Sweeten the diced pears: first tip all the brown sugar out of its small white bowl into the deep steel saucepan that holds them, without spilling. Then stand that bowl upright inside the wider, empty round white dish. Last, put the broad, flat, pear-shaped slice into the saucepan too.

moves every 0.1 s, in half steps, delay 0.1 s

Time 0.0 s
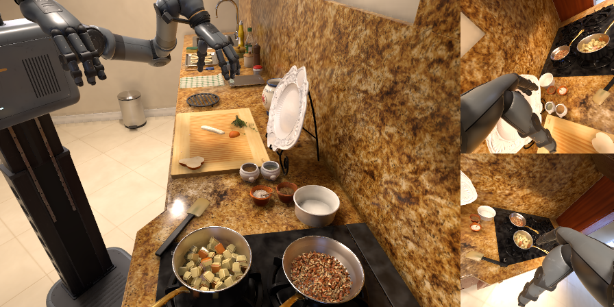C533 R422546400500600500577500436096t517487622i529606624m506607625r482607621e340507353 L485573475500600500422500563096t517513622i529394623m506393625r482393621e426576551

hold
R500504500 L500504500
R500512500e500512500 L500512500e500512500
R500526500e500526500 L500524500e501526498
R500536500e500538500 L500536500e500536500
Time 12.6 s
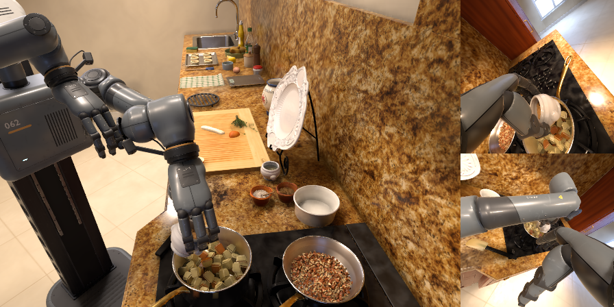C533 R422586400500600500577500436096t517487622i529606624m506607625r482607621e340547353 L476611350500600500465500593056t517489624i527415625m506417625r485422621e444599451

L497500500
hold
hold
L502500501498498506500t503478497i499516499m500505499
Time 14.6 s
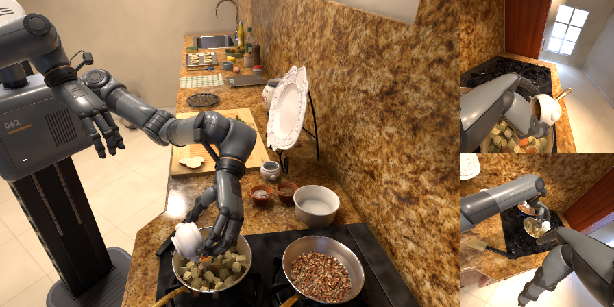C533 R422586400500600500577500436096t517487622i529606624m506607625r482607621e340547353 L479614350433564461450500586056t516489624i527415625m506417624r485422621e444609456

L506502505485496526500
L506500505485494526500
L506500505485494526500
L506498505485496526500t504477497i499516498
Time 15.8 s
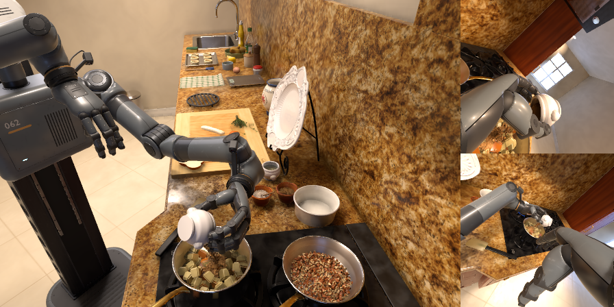C533 R422586400500600500577500436096t517487622i529606624m506607625r482607621e340547353 L484610353421499439439500579056t517489624i527415625m506418624r485422621e439623458

L503484505481496524500e494518511
L503482505483496522500e497516510
L502486504484496520500e496516512
L502488501488496516500e498510509
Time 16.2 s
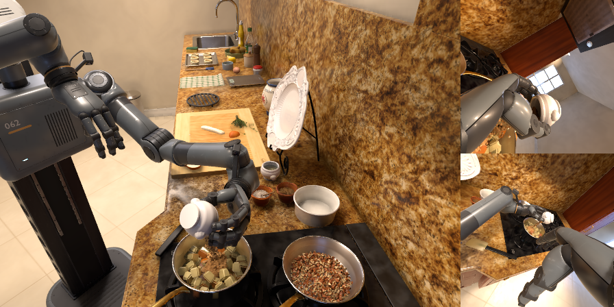C533 R422586400500600500577500436096t517487622i529606624m506607625r482607621e340547353 L485606354425477438436500577056t517489624i527415625m506418624r485422621e437627460

L502492501491498511500e498506506
L499496502495498506500e501506506
Le500504503
L500498500
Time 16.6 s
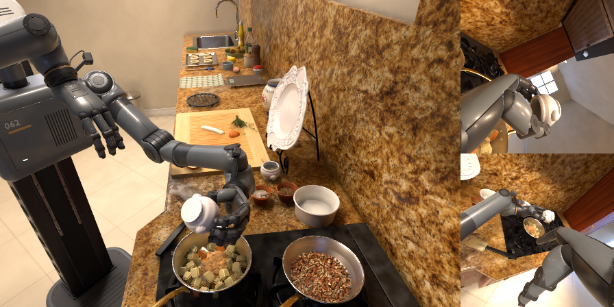C533 R422586400500600500577500436096t517487622i529606624m506607625r482607621e340547353 L485604354428469438435500576056t517489624i527415625m506418624r485422621e437629462

hold
hold
hold
hold
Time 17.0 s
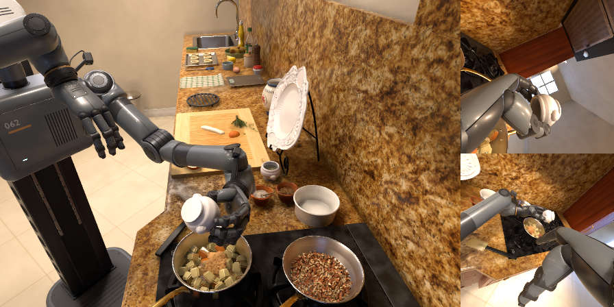C533 R422586400500600500577500436096t517487622i529606624m506607625r482607621e340547353 L485604354428469438435500576056t517489624i527415625m506418624r485422621e437629462

hold
hold
hold
hold
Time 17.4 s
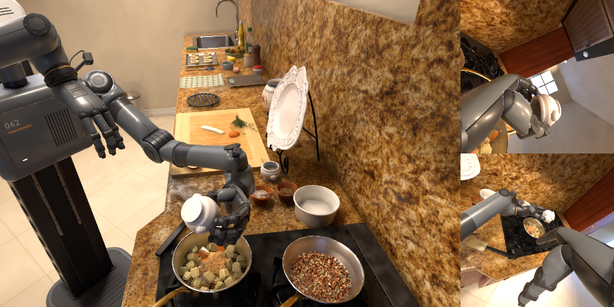C533 R422586400500600500577500436096t517487622i529606624m506607625r482607621e340547353 L485604354428469438435500576056t517489624i527415625m506418624r485422621e437629462

hold
L497498500505500494500
L496496499510500487500
L497494498515500481500
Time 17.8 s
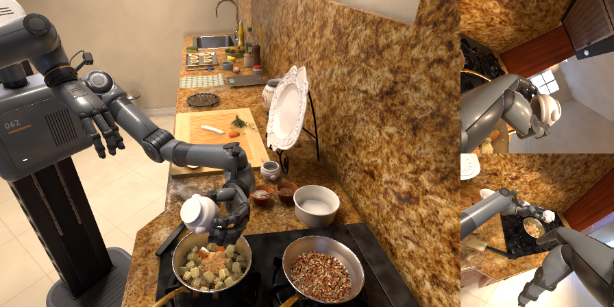C533 R422586400500600500577500436096t517487622i529606624m506607625r482607621e340547353 L485604354427473437435500576056t517489624i527415625m506418624r485422621e437629462

L497492498520500478500
L494490495523500475500
L495492496522500472500
L499492502524500470500
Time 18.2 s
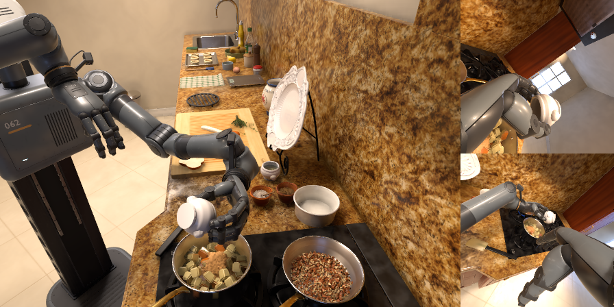C533 R422586400500600500577500436096t517487622i529606624m506607625r482607621e340547353 L484603353424495435435500576056t517489624i527415625m506418624r485422621e441625464

L503494505525500471500
L514496511525500471500
L522496520524500470500
L532498528522498472500
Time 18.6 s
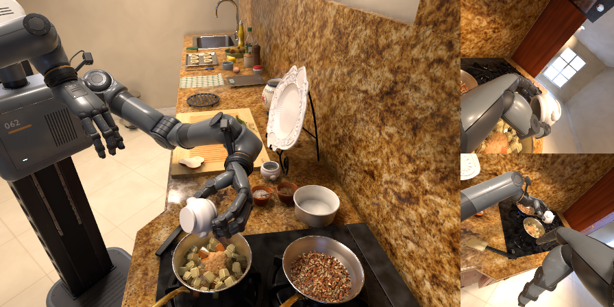C533 R422586400500600500577500436096t517487622i529606624m506607625r482607621e340547353 L486603354426524437435500576056t517489624i527415625m506418624r485422621e446619466

L540500534524498473500t502478497
L546502539525500471500
L546504542525500471500
L546502542522500472500
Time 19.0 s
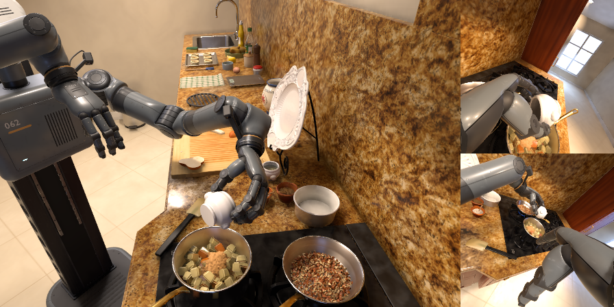C533 R422586400500600500577500436096t517487622i529606624m506607625r482607621e340547353 L495605362435551444435500576056t516489624i527415625m506417624r485422621e450611469

L547502540524500470500
L547502540525500471500
L547502540524500473500
L547504540522500472500
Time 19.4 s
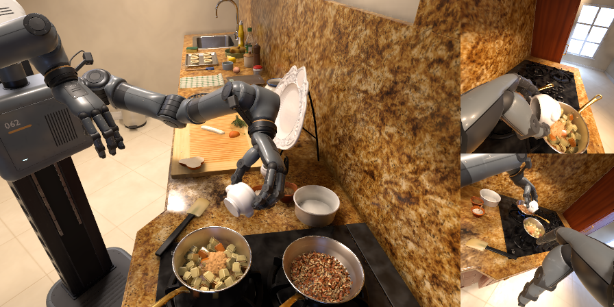C533 R422586400500600500577500436096t517487622i529606624m506607625r482607621e340547353 L506607372448573455435500576056t516489624i527416625m506417624r485422621e453602470

L545506540524500470500
L545506540525500471500
L546508539525500471500
L546510539524500470500
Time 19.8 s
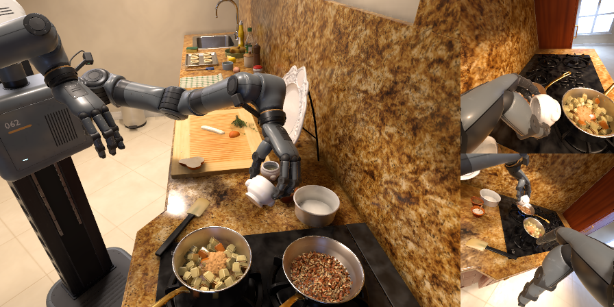C533 R422586400500600500577500436096t517487622i529606624m506607625r482607621e340547353 L516609381465589471435500576056t516489624i527416625m506417624r485422621e454595470

L546512539524498470500
L546516539524498473500
L544518538524500473500
L544520538525500471500
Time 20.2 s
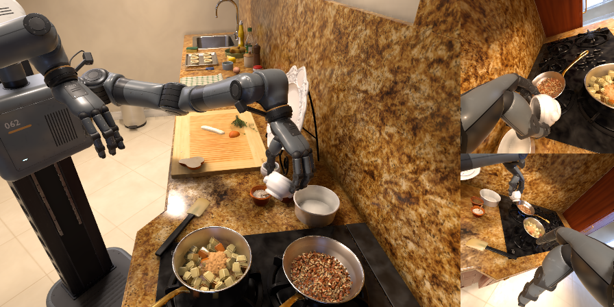C533 R422586400500600500577500436096t517487622i529606624m506607625r482607621e340547353 L527613390486598488435500576056t516489624i527416625m506417624r485422621e455592471

L546522539524500470500
L546524539524500470500
L545528540525500471500t504478497i499515499m500505499
L546530539525500471500
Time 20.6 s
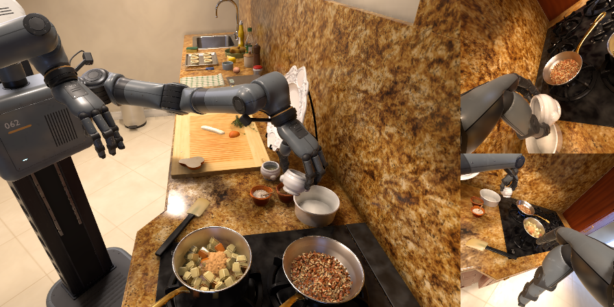C533 R422586400500600500577500436096t517487622i529606624m506607625r482607621e340547353 L538618400507599507435500576056t516489624i527416625m506417624r485422621e455592472

L544534538522500472500
L544534538522500472500e504514518
L544534538524500473500t503477497i499517499
L540532534521500476500
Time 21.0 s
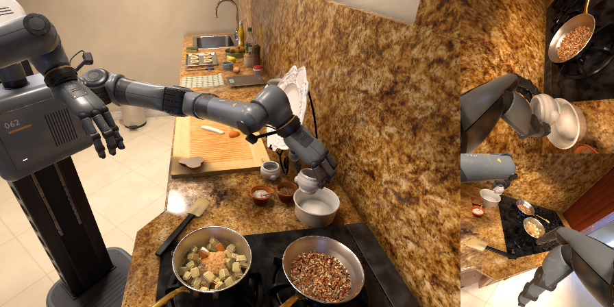C533 R422586400500600500577500436096t517487622i529606624m506607625r482607621e340547353 L549625409528593524435500576056t517489624i527415625m506417624r485422621e456595475

L532528528517500478500
L524518521514500483500t503475496i499517498m500506499
L516512515509500489500i499518498
L507506508505500494500
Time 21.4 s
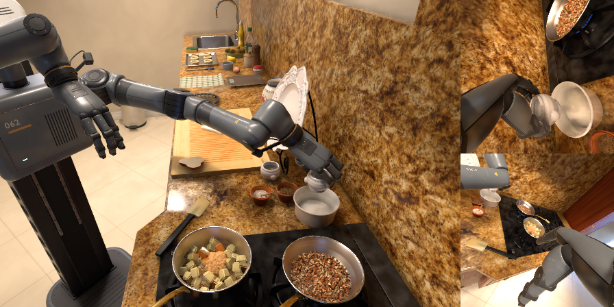C533 R422586400500600500577500436096t517487622i529606624m506607625r482607621e340547353 L556630415541584535435500576056t517489624i527415625m506417624r485422621e455598476

Lt502475496
hold
L500498500
Lt503477496i499517498
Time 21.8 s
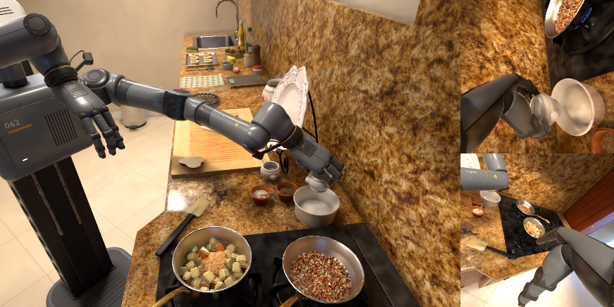C533 R422586400500600500577500436096t517487622i529606624m506607625r482607621e340547353 L557631416542583537435500576056t517489624i527415625m506417624r485422621e455599476

L500502500
L498516499
L500532497499500502500t503478497i499516498m500505499
L501546498t503479498i499515499
L501552498499500502500t502480498
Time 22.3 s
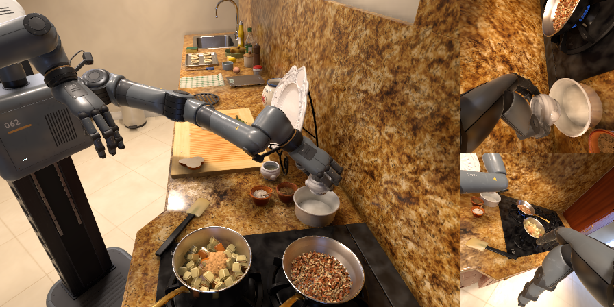C533 R422586400500600500577500436096t517487622i529606624m506607625r482607621e340547353 L557635415542583536435500576056t517489623i527415625m506417624r485422621e455600475

L501546498t502481498i499514499m500504500
L498536499t502480498
L498532499t502479498i499515499
L500532500t502479497m500505499
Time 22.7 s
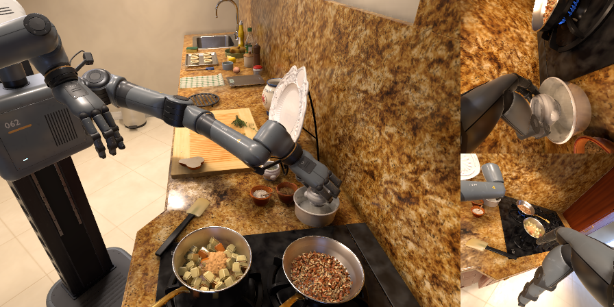C533 R422586400500600500577500436096t517487622i529606624m506607625r482607621e340547353 L557645415541584536435500576056t517489624i527415625m506417625r485422621e454604474

L500528500
L500524500t503477497i499517498m500506499
L500514500
L499504502
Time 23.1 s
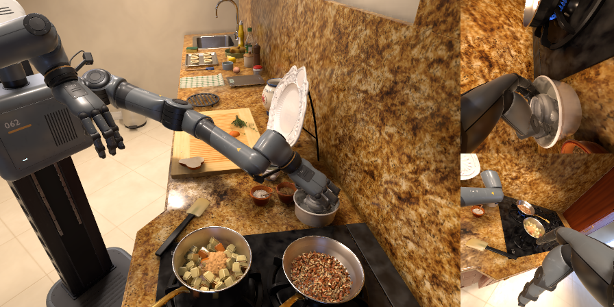C533 R422586400500600500577500436096t517487622i529606624m506607625r482607621e340547353 L557651415541584536435500576056t517489624i527415625m506417625r485422621e453606472

hold
hold
Lt502483498i499512499m500504499
Lt501494500i500504500m500501500
Lt500501500i500499500m500499500r500499500
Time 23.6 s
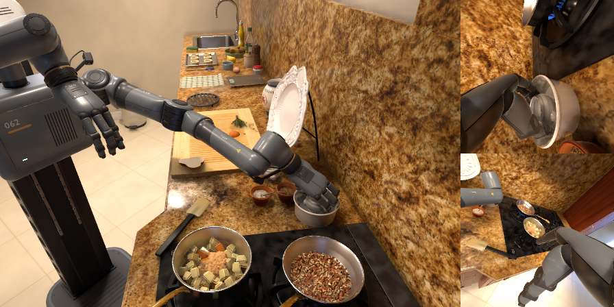C533 R422586400500600500577500436096t517487622i529606624m506607625r482607621e340547353 L557652415541584536435500576056t517489624i527415625m506417624r485422621e453607473

Lt500501500i500499500m500499500r500498500
Lt500501500i500498500m500498500r500497500
Lt500502500i500498500m500497500r500497500
Lt500506500i500495500m500495500r499493500
Lr499491500
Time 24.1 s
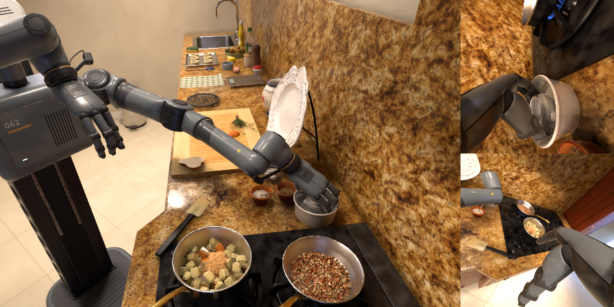C533 R422586400500600500577500436096t517487622i529606624m506607625r482607621e340547353 L557652415541584536435500576063t517492624i527412625m506414625r484419621e453607473

Lt500503500i500499500
Li500502500
L498496499
L497480498
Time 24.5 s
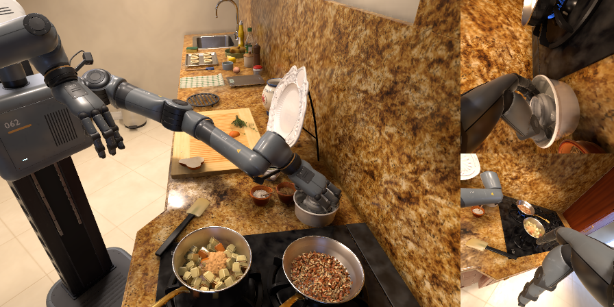C533 R422586400500600500577500436096t517487622i529606624m506607625r482607621e340547353 L557652415541584536435500576069t517496624i527410625m506411625r484411621e453607473

L495462496
L487448494
L474438487
L458430482e512482533
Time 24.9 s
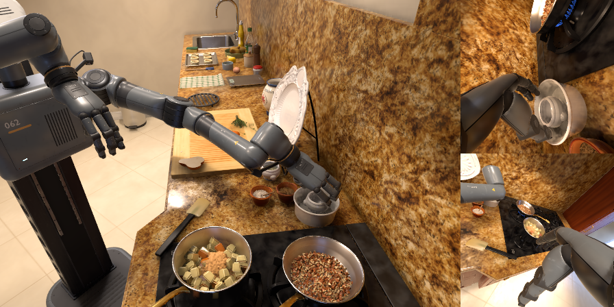C533 R422586400500600500577500436096t517487622i529606624m506607625r482607621e340547353 L555643414541584536435500576069t517496624i527411625m506411625r484411621e454605475

L444428481499502502500
L433428498496510505500
L430430518495518509500t500503500i500497500m500497500r500496500
L429442541496526512500
